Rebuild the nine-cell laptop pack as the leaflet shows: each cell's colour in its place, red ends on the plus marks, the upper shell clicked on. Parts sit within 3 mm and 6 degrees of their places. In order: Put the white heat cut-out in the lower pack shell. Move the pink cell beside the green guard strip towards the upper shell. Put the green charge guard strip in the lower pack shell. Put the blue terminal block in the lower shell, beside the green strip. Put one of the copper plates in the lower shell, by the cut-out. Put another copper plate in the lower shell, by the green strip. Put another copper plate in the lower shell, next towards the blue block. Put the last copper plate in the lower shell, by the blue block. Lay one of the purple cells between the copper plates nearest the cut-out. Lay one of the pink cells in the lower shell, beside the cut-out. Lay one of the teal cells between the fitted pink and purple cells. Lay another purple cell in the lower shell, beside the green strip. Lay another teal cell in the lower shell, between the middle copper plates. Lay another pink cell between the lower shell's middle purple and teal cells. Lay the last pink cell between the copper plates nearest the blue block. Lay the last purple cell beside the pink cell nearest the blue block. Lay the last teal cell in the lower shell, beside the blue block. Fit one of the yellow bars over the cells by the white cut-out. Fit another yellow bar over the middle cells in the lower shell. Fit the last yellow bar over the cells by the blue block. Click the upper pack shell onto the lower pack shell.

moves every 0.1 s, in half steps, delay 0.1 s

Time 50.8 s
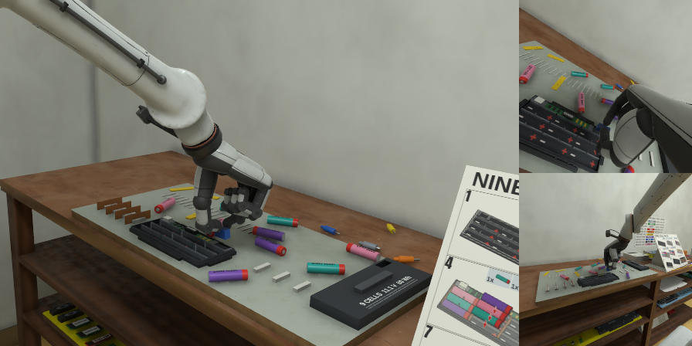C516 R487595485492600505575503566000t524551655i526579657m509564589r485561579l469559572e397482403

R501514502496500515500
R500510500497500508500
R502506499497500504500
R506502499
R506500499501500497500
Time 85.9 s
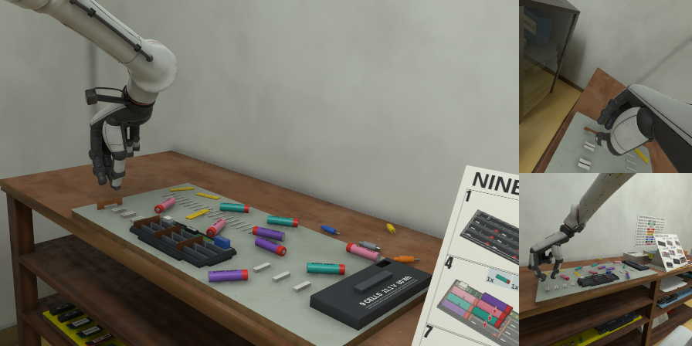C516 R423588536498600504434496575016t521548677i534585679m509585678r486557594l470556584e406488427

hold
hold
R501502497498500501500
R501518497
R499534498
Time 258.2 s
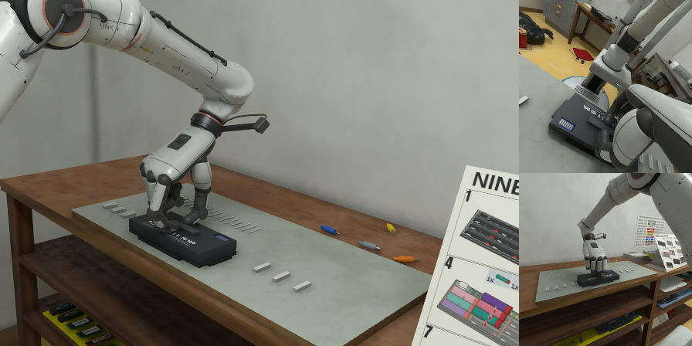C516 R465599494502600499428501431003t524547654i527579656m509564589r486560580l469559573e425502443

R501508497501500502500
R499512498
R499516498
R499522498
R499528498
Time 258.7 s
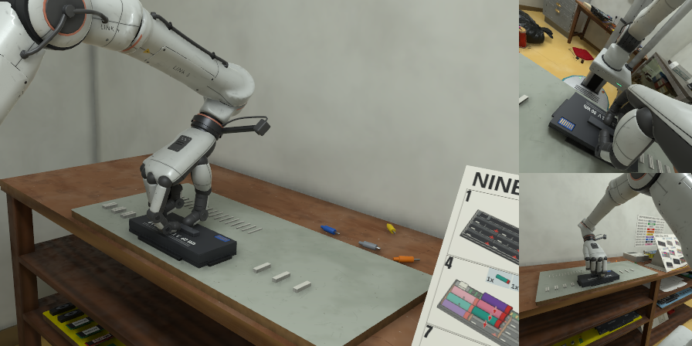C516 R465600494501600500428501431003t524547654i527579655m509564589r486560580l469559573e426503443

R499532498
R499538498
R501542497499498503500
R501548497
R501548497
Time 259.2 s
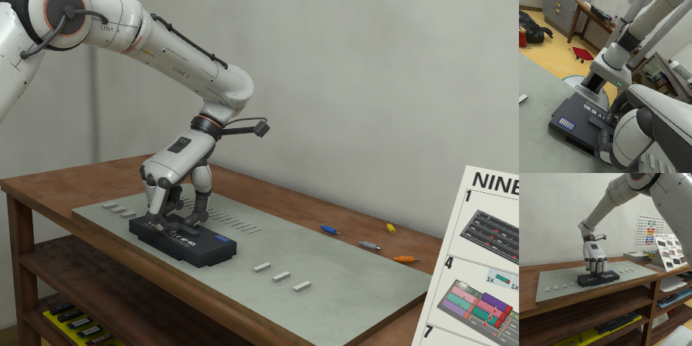C516 R465601494501600500428501431004t524546652i527579653m509564589r486560580l469559573e426503444

R501546497
R501534497
R501520497
R501506497
R501494497
R501492497
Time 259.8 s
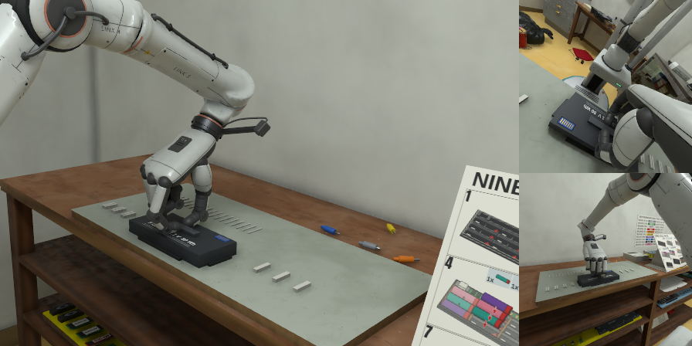C516 R465600494501600499428500431004t524547654i527579655m509564589r486560580l469559573e426503444

R499490498
hold
Rt502513495i502488494m500500499r500502499
hold
hold
Rt501510496i501491495
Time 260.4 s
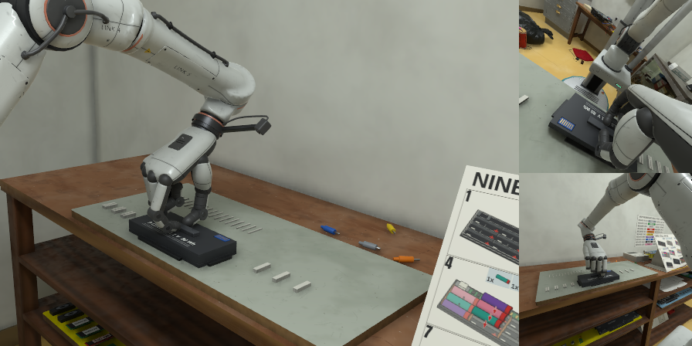C516 R465599494500600499428500431003t524547655i527578657m509564589r486561579l469559573e426503443

Rt500503498i500497498r500499500
Rt500499500i500501500
Rt500499500i500502500
Rt500498500i500502500
Rt500497500i500503500
Rt500494500i499507500m500499503r500500502l500499502
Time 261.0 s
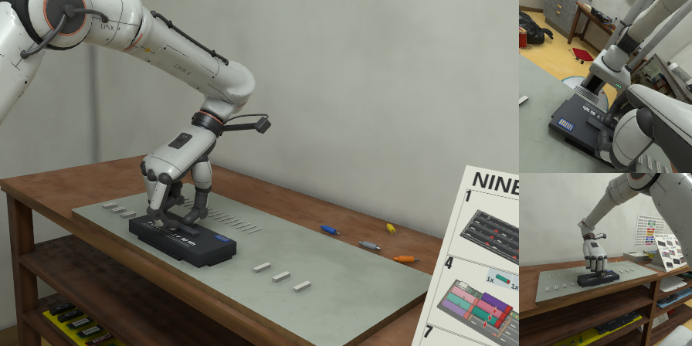C516 R465599494501600499428500431005t524546655i526580657m509564589r486560580l469559573e426503443

Rt500490501i499513500m500499508r500499502l500499504
Ri498512499m500499508r500498508l500498504
Rt500497499m500500509r500498505l502496505
Ri499503500m500500508r500499504l502497505
Rm500499507r500500503l501499504
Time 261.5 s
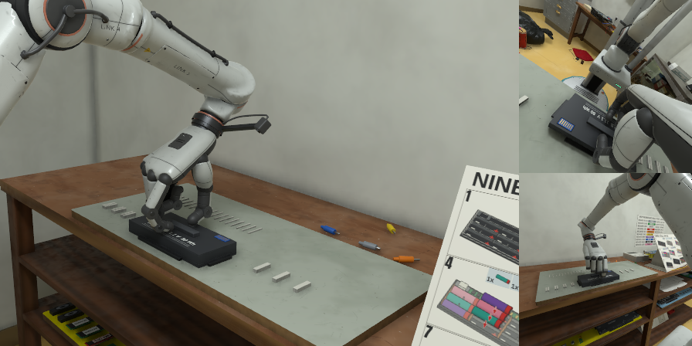C516 R465599494501600499428500431021t524536656i524594656m509563598r486558586l469556578e426503443

Rt500501500r500500503
R501496497r500500503l500500503
R501492497m500500501r500500503
R499482498r500500503l501500502
R499470498l501501502
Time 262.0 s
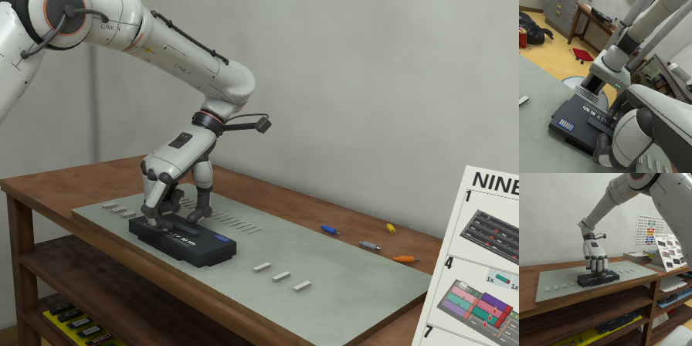C516 R465598494500600499428500431020t524538655i524595657m509562605r486558591l470555583e426503443

R499452498r500499502
R499438498
R502426499
R502426499
R500436500
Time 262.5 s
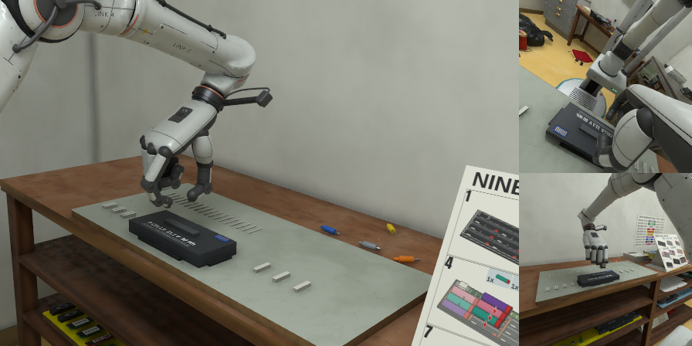C516 R465584494501600500428500430020t524538655i524595657m509562605r486557594l470556585e424500441

R499452498
R499474498
hold
hold
hold
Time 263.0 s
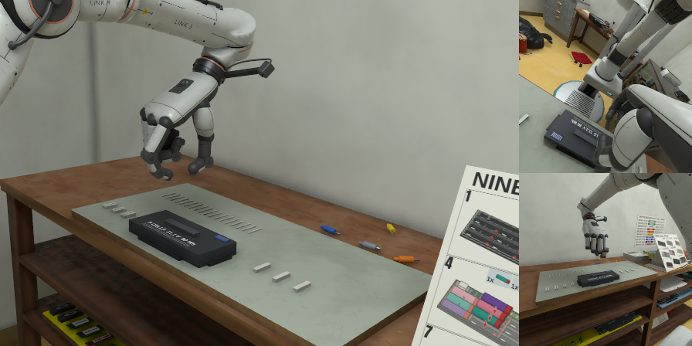C516 R465574494501600500428500431020t524538655i524595657m509562605r486557594l470556585e423499440

hold
hold
hold
R500498496
hold
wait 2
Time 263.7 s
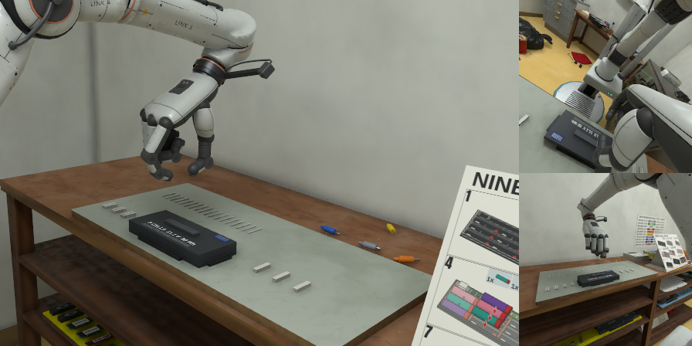C516 R465574493501600499428500431020t524538655i524595657m509562605r486557594l470556585e423499440

hold
hold
hold
hold
hold
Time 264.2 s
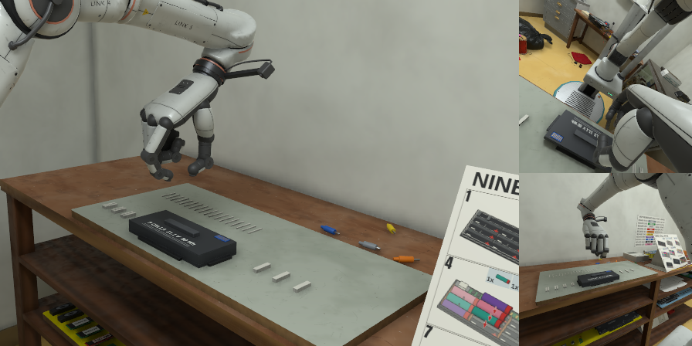C516 R465574493501600499428500431020t524538655i524595657m509562605r486557594l470556585e423499440

hold
hold
hold
hold
hold
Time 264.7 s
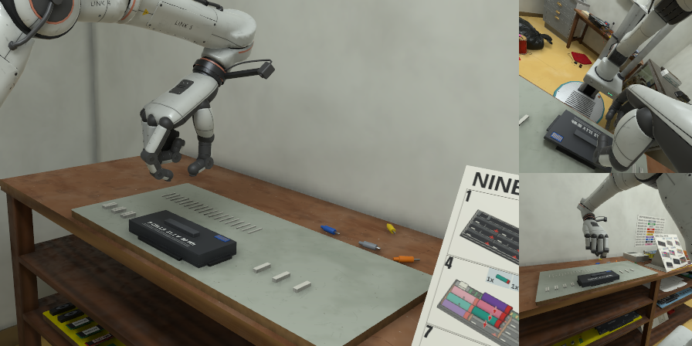C516 R465574493501600499428500431020t524538655i524595657m509562605r486557594l470556585e423499440

done
